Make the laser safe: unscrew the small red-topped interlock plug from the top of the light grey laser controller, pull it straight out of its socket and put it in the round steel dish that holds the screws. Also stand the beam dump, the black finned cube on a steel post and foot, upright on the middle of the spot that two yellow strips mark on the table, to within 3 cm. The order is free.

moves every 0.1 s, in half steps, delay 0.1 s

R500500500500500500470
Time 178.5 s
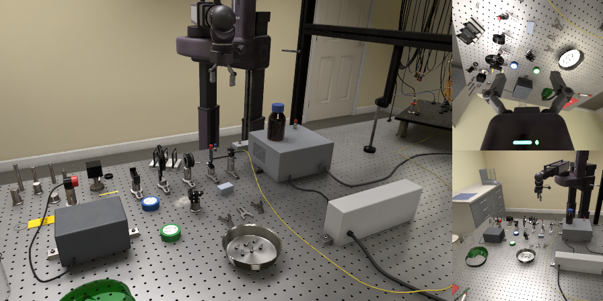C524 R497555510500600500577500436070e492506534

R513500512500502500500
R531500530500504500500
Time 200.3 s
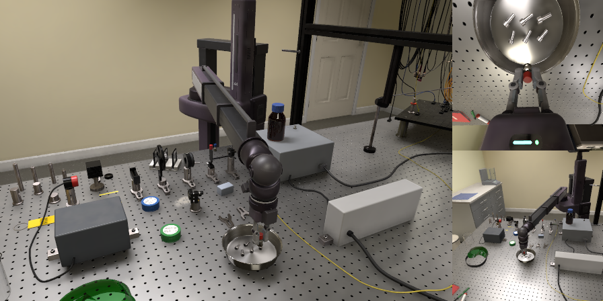C524 R523634417500600500590500544013e518585441

R500552500e500544500
R500544500e500544500
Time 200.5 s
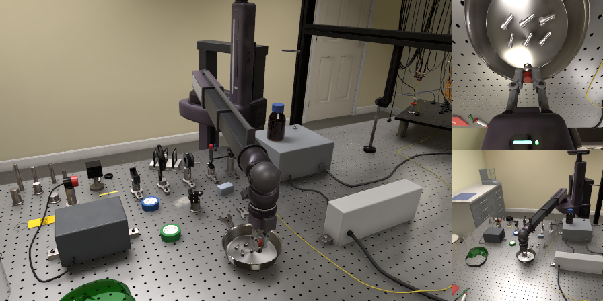C524 R523639417500600500590500544013e517590441

R499528502e500530500
R499510502
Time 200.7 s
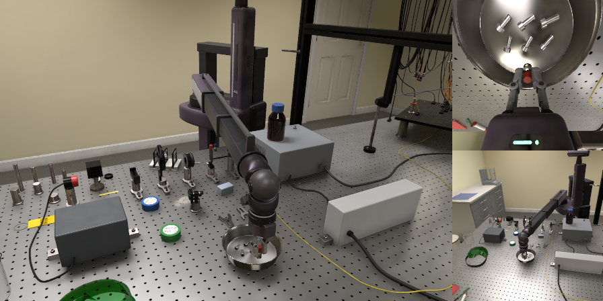C524 R523644417500600500590500544013e518595441

hold
hold
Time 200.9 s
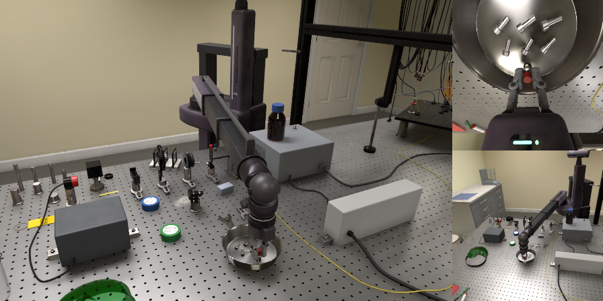C524 R523645417500600500590500544013e517597441

hold
R500498500500500500515
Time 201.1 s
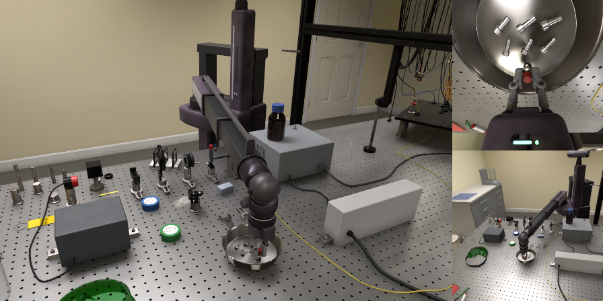C524 R523645417500600500590500544013e517596441

hold
hold
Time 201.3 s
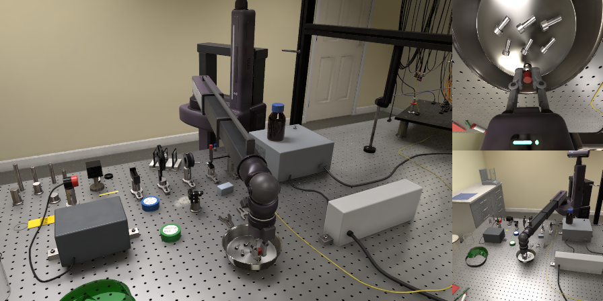C524 R523645417500600500590500544015e517596441

hold
hold
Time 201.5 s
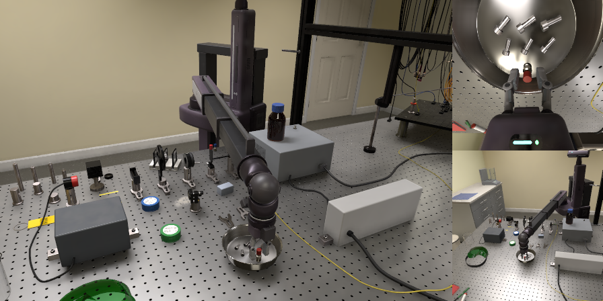C524 R523645417500600500590500544029e517596441

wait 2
R500490500e501490498
R500474500e501474498
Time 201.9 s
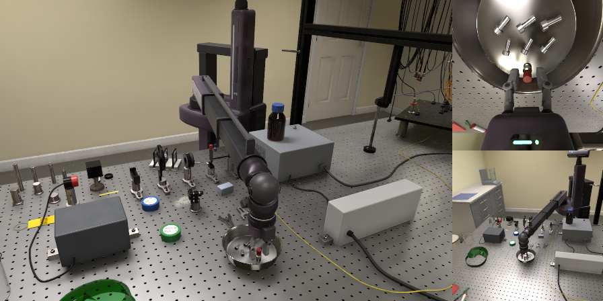C524 R523645417500600500590500544029e517596441

R500458500e501462498
R500446500e501456498
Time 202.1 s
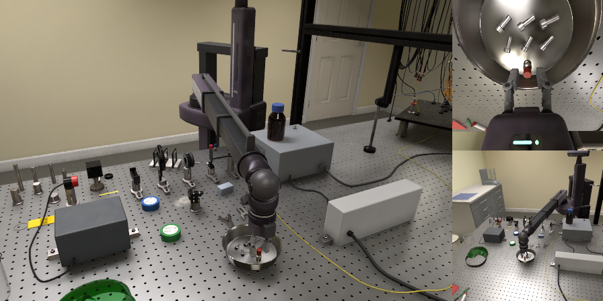C524 R523642417500600500590500544029e517594441

R500442500e501454498
R500442500e501456498
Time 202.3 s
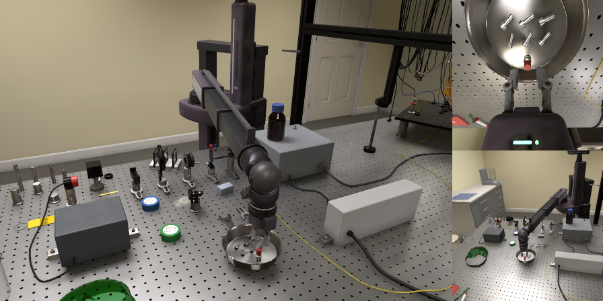C524 R523636417500600500590500544029e518589441

R500442500e501456498
R500442500e501456498
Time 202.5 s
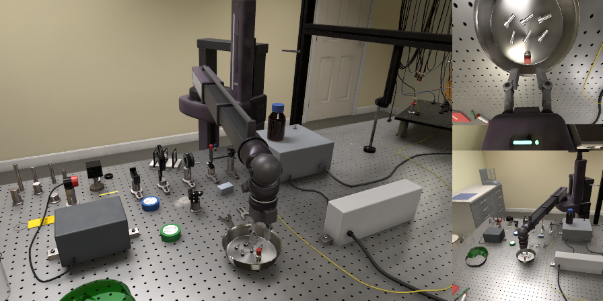C524 R523631417500600500590500544029e518584441

R500448500e501456498
R500462500e501462498
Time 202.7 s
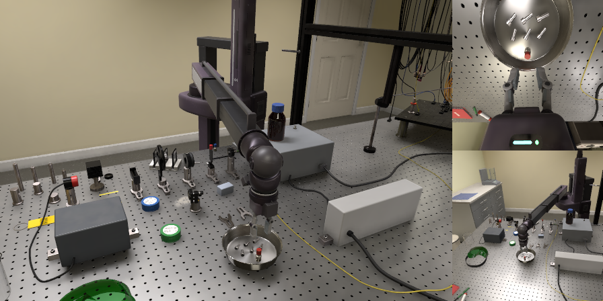C524 R523626417500600500590500544029e518579441

hold
hold
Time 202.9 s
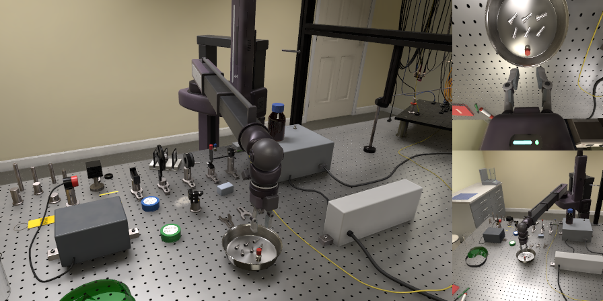C524 R523623417500600500590500544029e518574441

hold
hold
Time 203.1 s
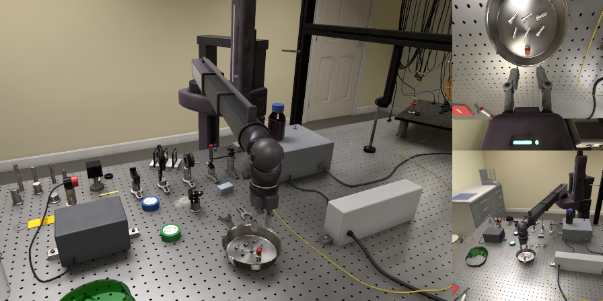C524 R523623417500600500590500544029e518574441

hold
R477500514500500500540
R450500532500500500540
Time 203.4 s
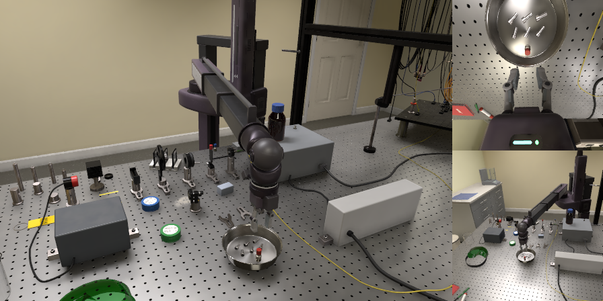C524 R523623417500600500590500544029e518574441

R429498549500500500540
R417498557
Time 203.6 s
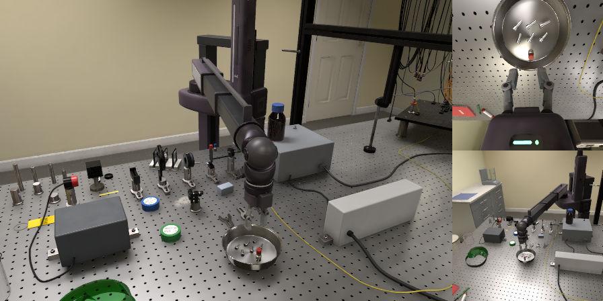C524 R518623421500600500590500544037e513574445

R411500561
R409500560
